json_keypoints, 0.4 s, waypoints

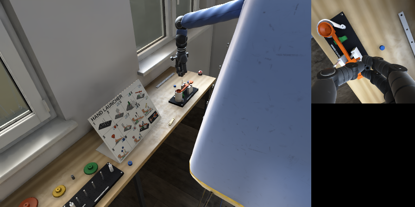R 684 -696 914, -1 0 -100, 83 -55 -1, 0, tips 0 -8 175, 15 6 176, -15 6 177. Base. Camera 8 454 1701, 50 -61 -62, -81 -58 -8
{"arm": {"points": [684.7, -696.7, 1034.4, 675.6, -690.8, 914.5, 692.3, -701.8, 914.3], "thumb": [0.0, -7.9, 174.6], "index": [15.2, 5.8, 176.3], "middle": [-15.2, 6.0, 176.6]}, "base": [0.0, 0.0, 0.000]}

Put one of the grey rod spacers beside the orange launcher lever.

{"arm": {"points": [663.4, -667.8, 1041.2, 649.4, -658.8, 921.9, 666.6, -668.8, 920.8], "thumb": [0.0, -5.4, 173.3], "index": [15.2, 4.2, 175.7], "middle": [-15.2, 3.3, 175.7]}, "base": [0.0, 0.0, -0.001]}
